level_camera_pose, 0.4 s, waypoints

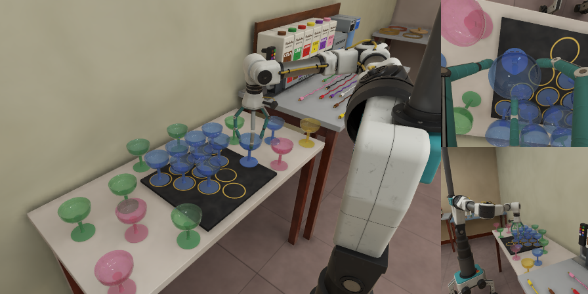R 121 618 1001, 0 100 1, -88 0 -47, 85, tips 0 -48 199, 42 25 200, -43 25 200. Base. Camera 771, 0 55 84, 100 0 0
R530655500500600501412500453085t500500500i500500500m500500500 B500500500

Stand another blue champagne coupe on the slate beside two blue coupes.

R514655487500600500406500467072t500505499i494496499m507497499 B500501500
